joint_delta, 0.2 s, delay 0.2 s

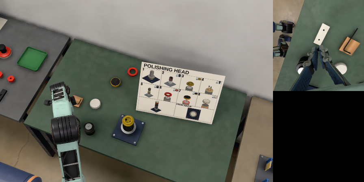R joints -8 24 19 109 -11 48 92, 448 183 88, 1 0 -100, 86 52 1, 7. Torso joints 304. Base. Camera -153 -289 1614, 47 10 -88, 20 -98 0

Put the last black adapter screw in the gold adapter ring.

R584432470522542541468498
